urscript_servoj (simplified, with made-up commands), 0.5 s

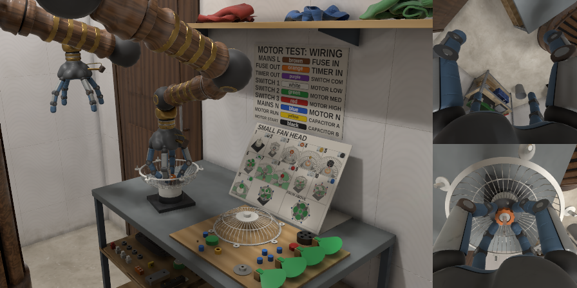R joints 13 67 -105 85 66 -74 -47, 610 86 111, 1 0 -100, -58 82 0, 53, tips 0 -36 179, 36 0 179, 0 36 178, -36 0 179. L joints -18 70 87 107 -72 -99 3, 561 562 324, 0 0 -100, 0 -100 0, 195, tips 0 110 179, 110 0 179, 0 -110 179, -110 0 179. Torso joints 533. Base. Camera -330 -930 634, 73 62 -28, 64 -77 -1
right: servoj([0.2231, 1.1614, -1.8279, 1.4786, 1.1603, -1.2968, -0.8173])
right: rq_move(186)
right: set_thumb([0.000, -0.036, 0.179])
right: set_index([0.036, 0.000, 0.179])
right: set_middle([0.000, 0.036, 0.178])
right: set_ring([-0.036, 0.000, 0.179])
left: servoj([-0.3066, 1.2234, 1.5121, 1.8599, -1.2482, -1.7212, 0.0529])
left: rq_move(0)
left: set_thumb([0.000, 0.110, 0.179])
left: set_index([0.110, 0.000, 0.179])
left: set_middle([0.000, -0.110, 0.179])
left: set_ring([-0.110, 0.000, 0.179])
set_torso([0.533])
set_base([0.000, 0.000, 0.0000])

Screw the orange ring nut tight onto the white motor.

right: servoj([0.1974, 1.2404, -1.9166, 1.4773, 1.2439, -1.2114, -1.7767])
right: rq_move(187)
right: set_index([0.035, 0.000, 0.179])
right: set_middle([0.000, 0.035, 0.178])
left: servoj([-0.3068, 1.2221, 1.5136, 1.8594, -1.2466, -1.7200, 0.0532])
set_torso([0.534])
set_base([0.000, 0.000, -0.0003])
